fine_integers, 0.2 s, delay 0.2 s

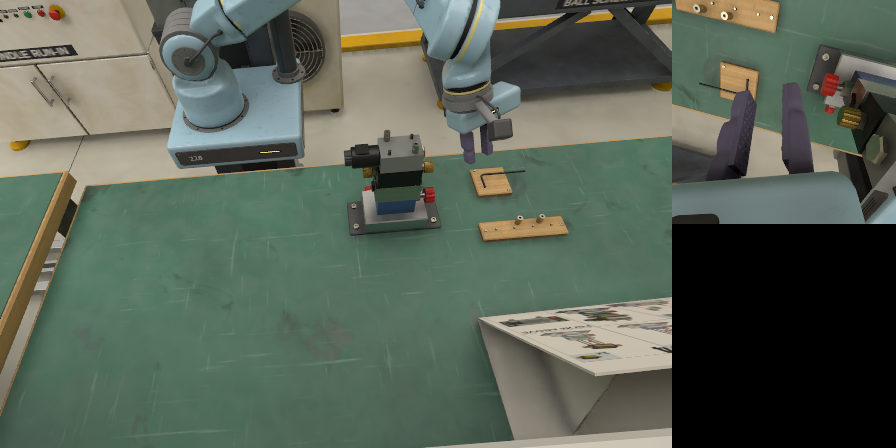R 445 507 186, 28 22 -94, 40 -91 -9, 22. Base. Camera 873 286 654, -56 -1 -83, 7 100 -5
44543,50661,18643,-28835,-5774,-4818,2228,0,0,0

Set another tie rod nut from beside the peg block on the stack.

46457,58023,12100,-27053,-7272,-7962,2229,0,0,0
